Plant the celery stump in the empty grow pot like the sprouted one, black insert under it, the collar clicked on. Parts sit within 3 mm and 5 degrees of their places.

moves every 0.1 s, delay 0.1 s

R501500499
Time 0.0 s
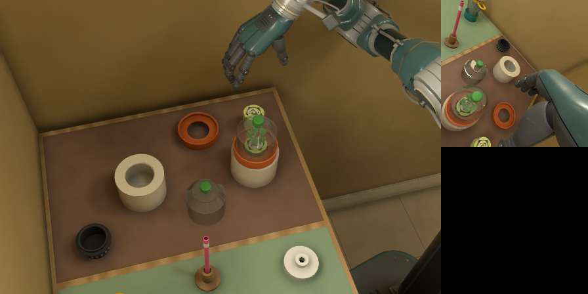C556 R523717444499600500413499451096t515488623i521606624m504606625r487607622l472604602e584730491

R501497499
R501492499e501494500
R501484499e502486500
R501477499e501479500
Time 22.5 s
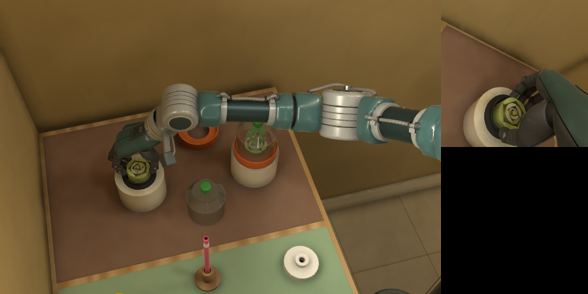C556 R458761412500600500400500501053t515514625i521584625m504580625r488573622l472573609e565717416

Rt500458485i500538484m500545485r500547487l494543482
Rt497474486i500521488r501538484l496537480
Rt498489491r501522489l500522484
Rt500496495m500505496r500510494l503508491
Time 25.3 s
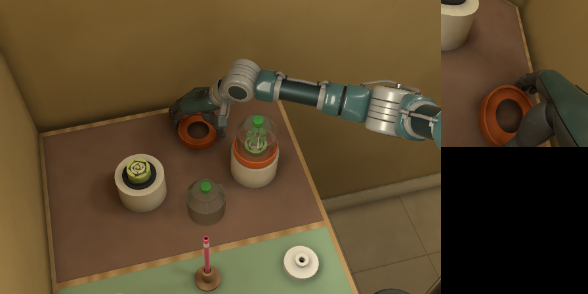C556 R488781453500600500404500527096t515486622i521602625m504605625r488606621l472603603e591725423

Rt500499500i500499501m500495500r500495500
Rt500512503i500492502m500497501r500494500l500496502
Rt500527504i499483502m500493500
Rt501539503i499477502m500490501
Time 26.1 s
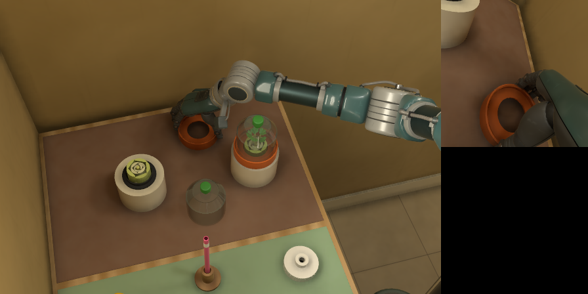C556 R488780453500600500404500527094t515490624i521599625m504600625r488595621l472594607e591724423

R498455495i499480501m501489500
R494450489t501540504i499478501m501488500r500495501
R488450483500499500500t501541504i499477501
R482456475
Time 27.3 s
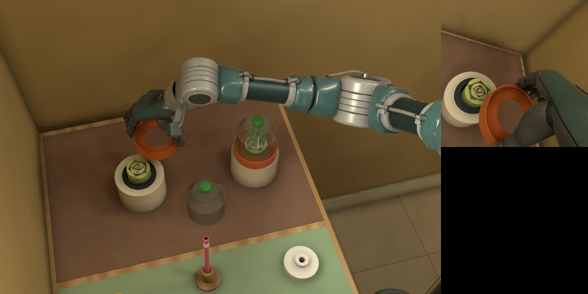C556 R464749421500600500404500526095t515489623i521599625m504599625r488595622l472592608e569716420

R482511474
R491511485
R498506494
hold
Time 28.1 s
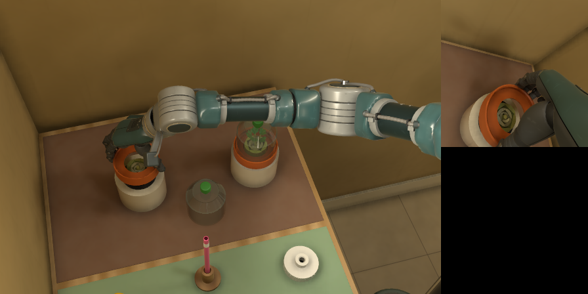C556 R457753412500600500404500526095t515489623i521598625m504599625r488595622l472592608e564715417

R500510499501500499500
R500513499501500499500
R500512499
R501511499
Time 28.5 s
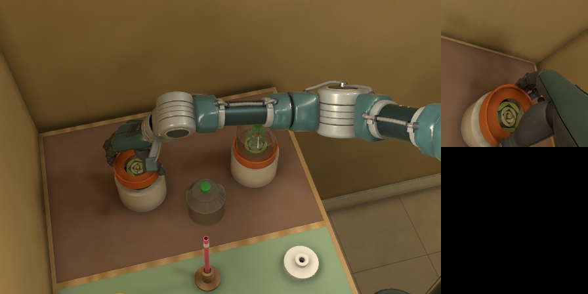C556 R457757411501600501404501526095t515489623i521598625m504599625r488595622l472592608e563715416

R502510500
R502508500
R502505499
R501502499
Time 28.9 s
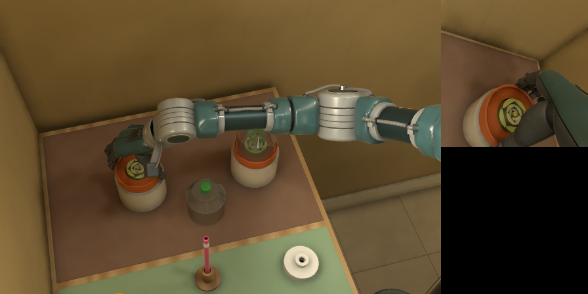C556 R457761412501600501404501526095t515489623i521598625m504599625r488595622l472592608e564716415

hold
Rt499533504
hold
hold
hold
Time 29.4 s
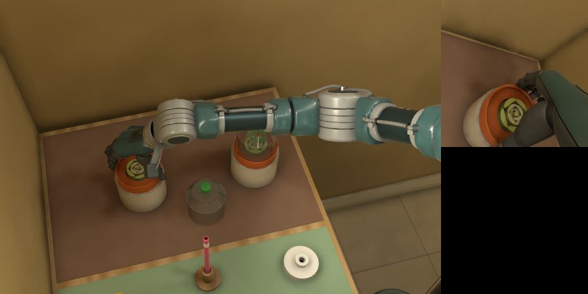C556 R457762412501600501404501526095t515489623i521598625m504599625r488595622l472592608e564717415

hold
Rt501534504i499478501
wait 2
R501502500t501539504i498476501m500487500r501496500
R501506499
R502509499
R502512500i499476501r500495500
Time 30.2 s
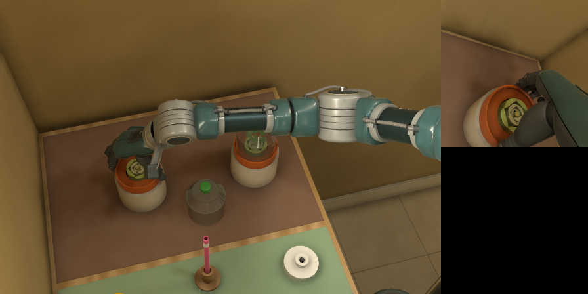C556 R457762411501600501404500526095t514489623i521598625m504599625r488595621l472592608e564717414

R502514500
R502515500
R502515500t502542504i500476501r500494501
R502514500
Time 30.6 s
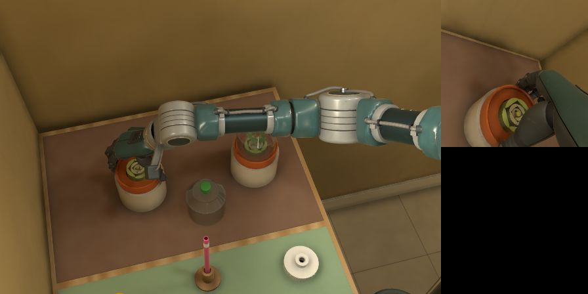C556 R457763411500600501404500526095t514488623i521597625m503598625r487594621l472592608e563717414

R502509500
R502503500
R502499500
R502496500
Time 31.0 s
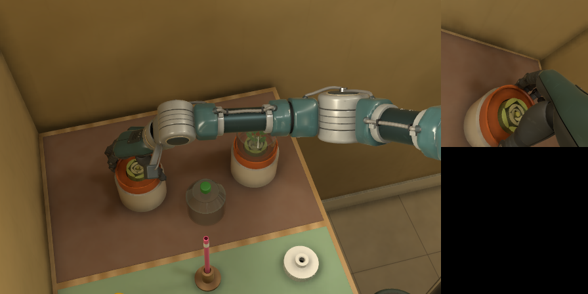C556 R457763412502600501404501526095t514488623i521597625m504598625r487593622l472592608e563717414

R503495499
hold
Rt501542503r501496500
R502496499
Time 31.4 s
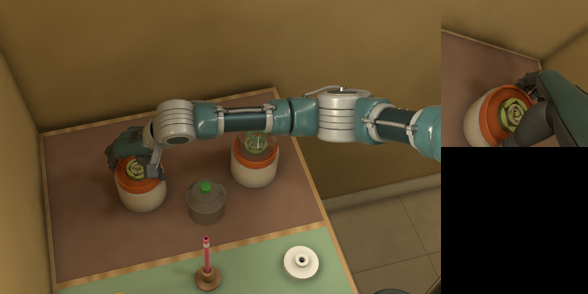C556 R457762412502600501404501526094t515489623i522598625m504599625r487594622l472592608e564717415

hold
R501497499t500520504i499488501m500493500r500497500
R501498499t500499500i500499500m500499500r500499500
R501495499t500499499i500501500m500501500r500501500l500501500
R501490499t500499499i500501500m500501500r500502500
R502483499t500499499i500502500m500502500r500502500l500503499
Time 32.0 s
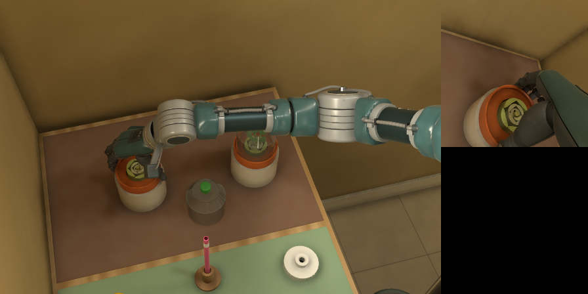C556 R457761412501600501404501526096t515488623i522600624m504600625r487595622l472593608e564717415

R502478500t500497498i500502500m500503500r500503500l500503499
R502480500t500492496i500510497m500511497r500513499l500509496
R501488500t497490495i500513495m500512496r500518495l500512494
Rt500494497m500509496l500513492
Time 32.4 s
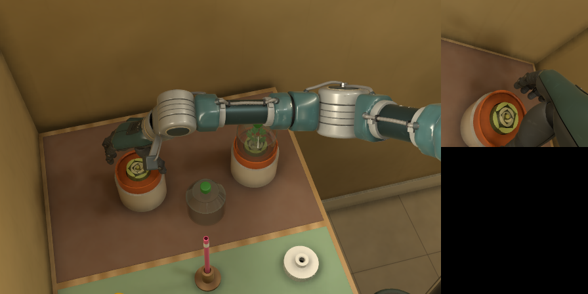C556 R457754411501600501404501526096t515482620i522607623m504608624r487605621l472599605e563715416

R501500500t500499499l500509494
Rt501502501i499501499l500506496
hold
hold
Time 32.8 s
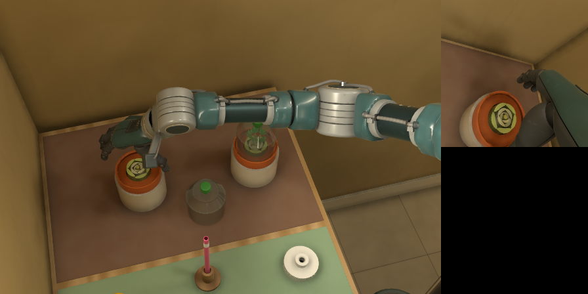C556 R457753412501600501404501526096t515480618i521614619m504614621r487615617l472611597e563715416

R514498496t500504502i500494503m500495503r501495503l500495504
R528497492t500509505i500489506m500489505r501489505l500490507e520508509
R541496489t500511505m500488504r500488504l500487508e530512512
R545495488t500511504i500489503m500489502r500489502l500490506e534513510
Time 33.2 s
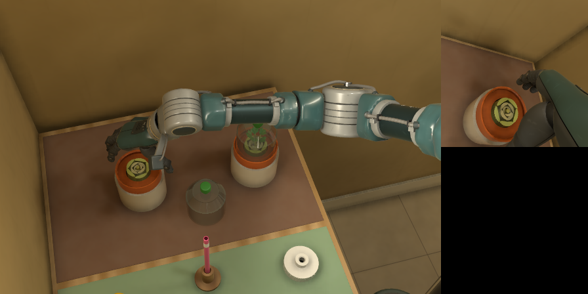C556 R464753410501600501404500526096t515485622i521607624m504606625r488607621l472605602e571718419

R547496487499500500500t500510502i500490501m500489500r500489500l500492504e536513508
R548496486499500500500i500489500m500488500r500488500l501490504
R547497487499500500500i500489500m500488500r500488500l500489503
R544498488499500500500t500507500i500489500m500489500r500489500l500495502
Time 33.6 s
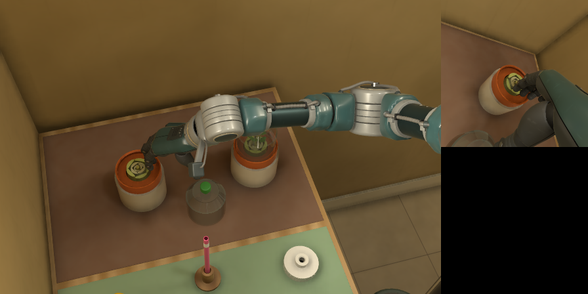C556 R483751405500600501404500527080t515497625i521593625m504592625r488592621l472591608e587723422

R534505490t500510500i500496500m500495500r500495500l500496500
R523509492t500510500i500496500m500496500r500496500
R511508495t500505500i501500500m500499500
R504504498t501505500i500494500m500496500
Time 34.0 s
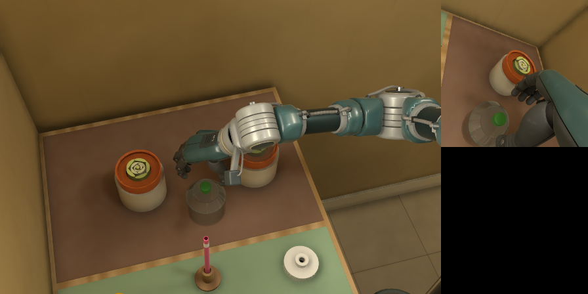C556 R494753402500600500404500527064t515506625i521585626m504584625r488585621l473585610e595726422

Rt500499500i500498500m500499500
Rt500503500
Rt500509499i500496499m500498499
R500504498t500500499i500498500m500497500r500498500l500498500
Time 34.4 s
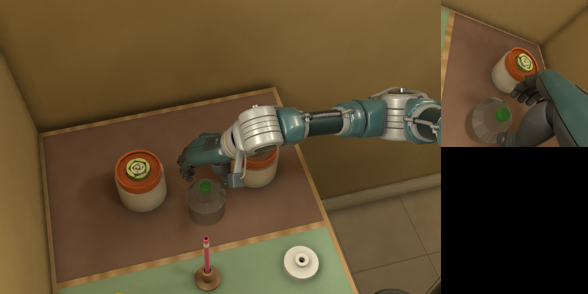C556 R495754402500600500404500527058t515509625i521582626m504582625r488583621l473585609e596726422

R499512497t500503500i500493500m500492500r500492500l500492500
R499518497t500506500i500489500m500488500r500488500l500488500
R500518497t500512500i500488500m500488500r500488500l500489500
R500513498t500511500i500488500m500488500r500488500l500489500
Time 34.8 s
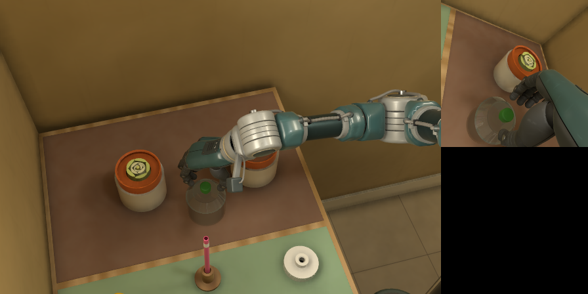C556 R495759401500600500404500526040t515517624i521572625m504571625r488573622l472575609e597728420

Rt500510500i500488500m500489500r500488500l500488500
Rt500510500i500495500m500495500r500493500l500492500
Rt500511500i500495500m501500500r500495500l500494500
R501500499t500502499i500498499m500499499r500495500l500495500
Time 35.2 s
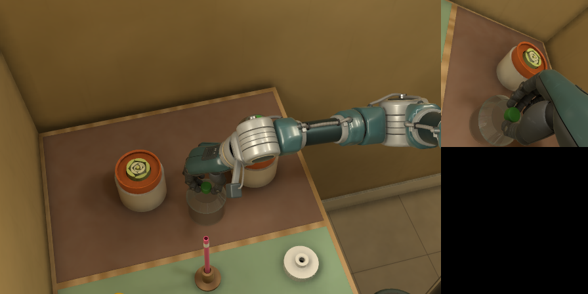C556 R495761401500600500404500527019t515528625i521561626m504562626r488561622l472562609e597728420

Rt500503498i500494498m500496498
Rm500495498
Rt501507498i500494499m500494499r500498500l500498500
Rt501508498r500497500l500497500
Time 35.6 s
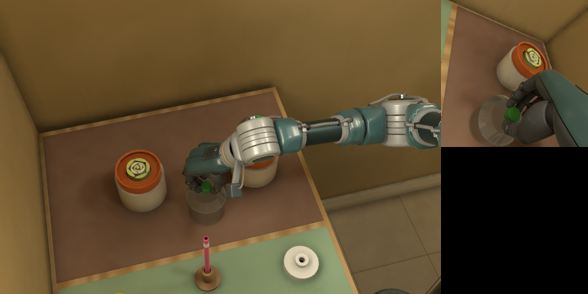C556 R495762401500600500404500527018t515527624i521559625m504561625r488557622l472558609e597728420

R501492499m500496499
R501481499e494493507
R499467500e488489509
R497456501e483486510
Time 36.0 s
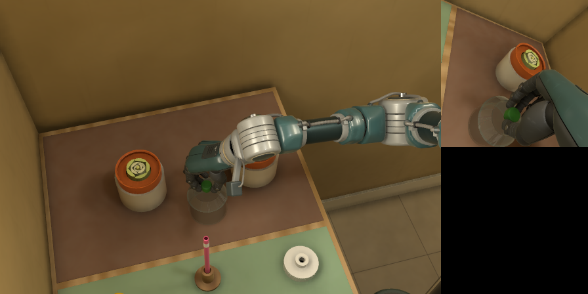C556 R495757401500600500404500527017t515528624i522559626m503560626r488554622l472555609e595726422

R492450502t500509498i499495498
R486449503t501511498i499494498
R478454506t501512497m501496498
R468462509
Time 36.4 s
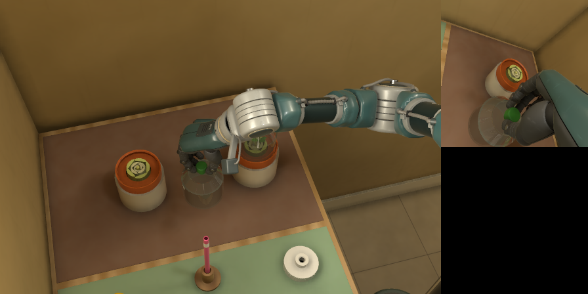C556 R490738402500600500404500526017t515528624i521559626m503560626r488554622l472555609e584720425

R459473511m501495498
R453485513m500495498e460478496
R452495513e463478495
R453500514
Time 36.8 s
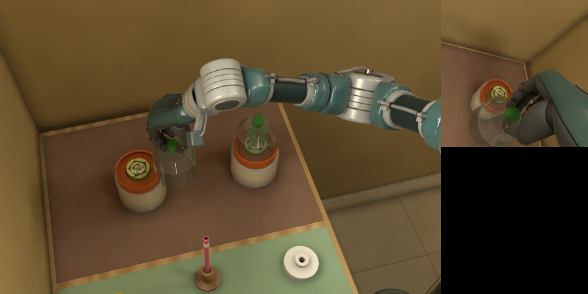C556 R473728407501600499404501526017t516528624i521559626m504560626r488554622l472555609e569711424

R460505511
R471511508
R484513505
hold
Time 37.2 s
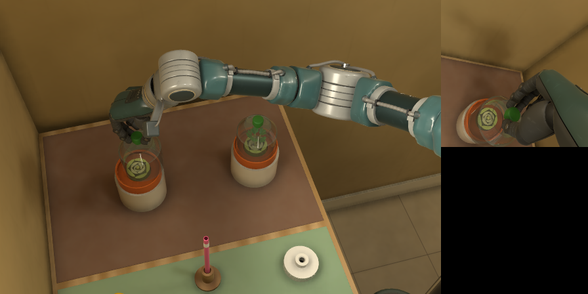C556 R459730411501600499404501526016t516528624i521559626m504560626r488554622l472555609e561707421

hold
hold
hold
R501500499
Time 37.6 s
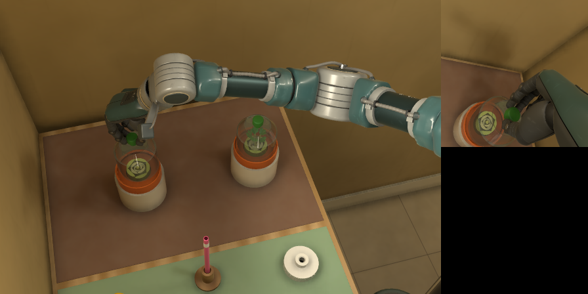C556 R457732412500600500404500527016t516528624i521559626m504560626r488554622l472555609e561707420

hold
R501500499
R501500499
Rt500510498i499493498
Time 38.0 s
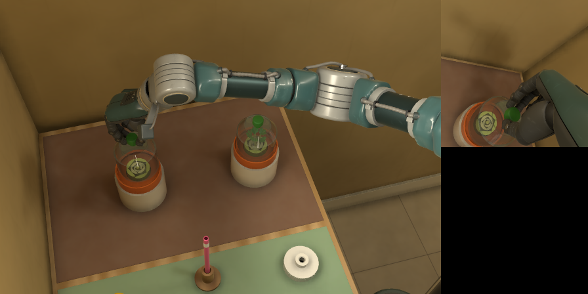C556 R457733412500600500404500527016t516528624i521559626m504560626r488554622l472555609e561707420

hold
hold
R501503498501500501500
R501507497501500503500
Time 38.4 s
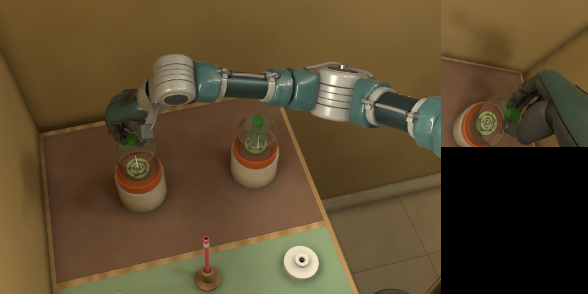C556 R457733412500600500404500527017t515528624i521559626m504560626r488554622l472555609e561707420

R501509498
R501509499
R501508500
R501507499
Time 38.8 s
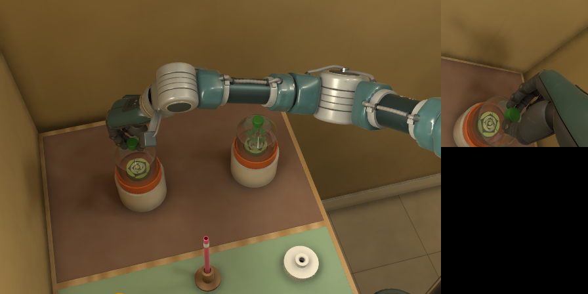C556 R457737411498600500404498527017t515528624i521559626m504560626r488554622l472555609e562710420

R501504499
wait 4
R502499500
hold
hold
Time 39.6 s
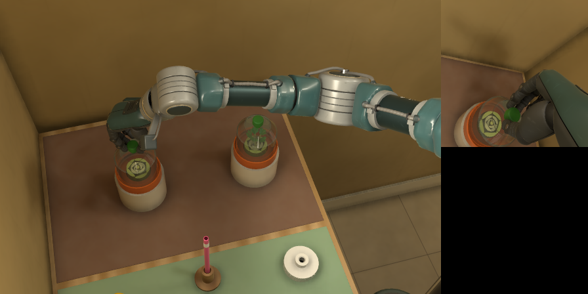C556 R457738411498600500404498527017t515528624i521559626m504560626r488554622l472555609e562710420

hold
R501498500t500508498i500495498m500496499
R501497500t500503499i500498499m500499499
R501493499t500499500i500501500m500501500r500501500l500501500
R502489499t500499500i500501500m500502500r500502500l500502500
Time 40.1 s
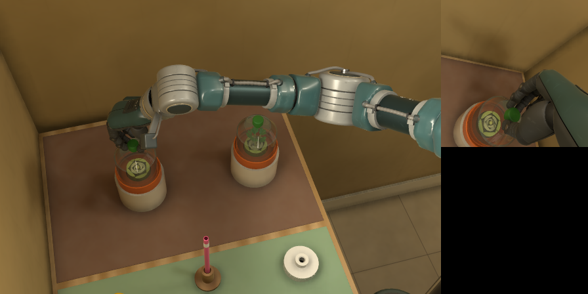C556 R457737412498600500404498527019t515527624i521560626m503561626r488554622l472555609e562710420

R502482499t500498500i500502500m500502500r500503500l500503500
R504476498t500498500i500503500m500502500r500503500l500503500
R514474495t500495500i500509500m500507500r500509500l500507500e502494505
R528477491t500491500i500513500m500511500r500512500l499516500e511500508
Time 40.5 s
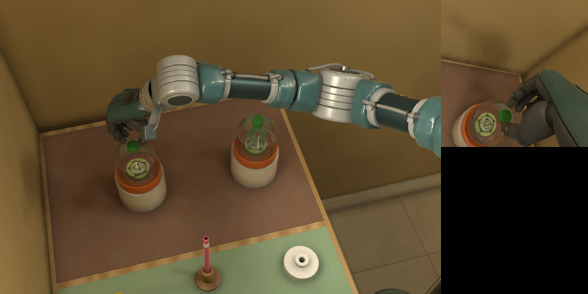C556 R459729411497600500404497526025t515524625i521564626m503564626r488559622l472560609e562708421

R538478488t500487500i500516500m501515500r500516500l499517501
R540477487t500485500i500516500m501516500r500518500l500521500
R535479488t500485500i500515500m500516500r500521500l500519499
R528484491t500491500l502513498
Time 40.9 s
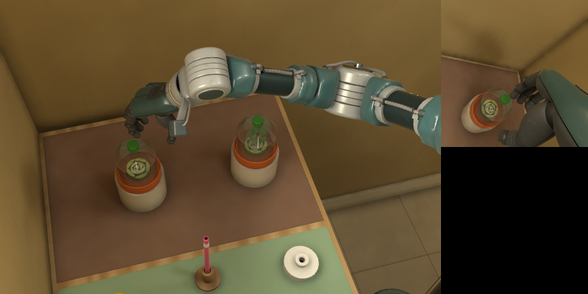C556 R474720406497600501404497527062t515507625i521584626m504584626r488581622l471586610e569711424

R516492494t500497500
R506496497r500503500
Rl500502499
hold
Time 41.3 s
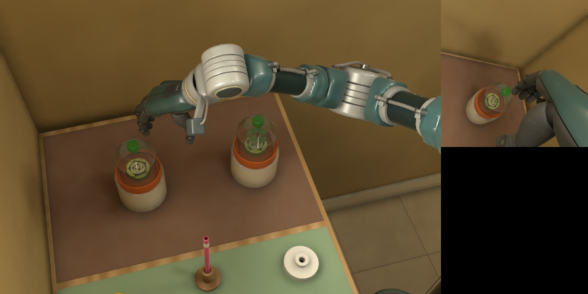C556 R477718405497600500404497527070t515504625i521589626m504589626r488590622l473589609e571711424

R501500499l499503499
hold
hold
hold
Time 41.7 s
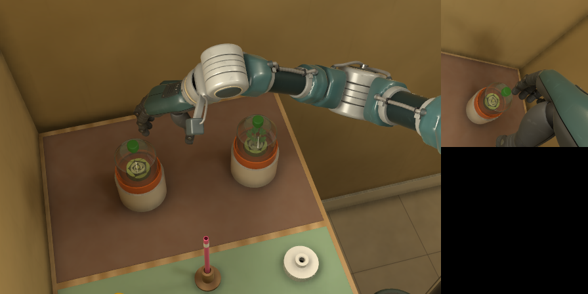C556 R478718405498600500404498527070t515504625i521589626m504589626r488590622l473589609e571711424

hold
hold
hold
hold
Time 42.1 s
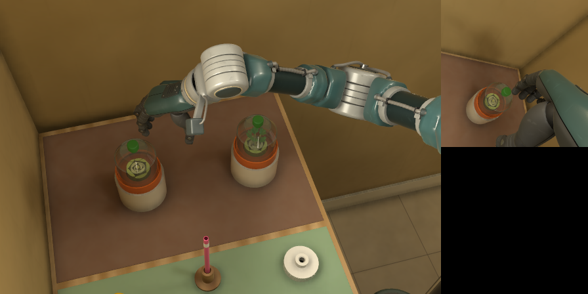C556 R477718405498600500404498527070t515504625i521589626m504589626r488590622l473589609e571711424

done
